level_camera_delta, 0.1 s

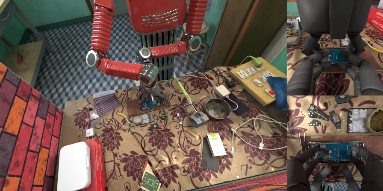R -31 718 417, 0 100 0, -98 0 -21, 83, tips 18 -49 147, 18 50 146, -18 50 147, -18 -49 147. L -40 702 446, 11 52 -85, -99 -1 -14, 22, tips 18 19 146, 18 -19 147, -18 -19 147, -18 17 146. Camera 744, -9 84 54, 99 11 0

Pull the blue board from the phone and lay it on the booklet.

R502502500500500500501t500500500i500499500m500499500r500500500 L501507501501500499501t500501500i500499500m500500500r500504502
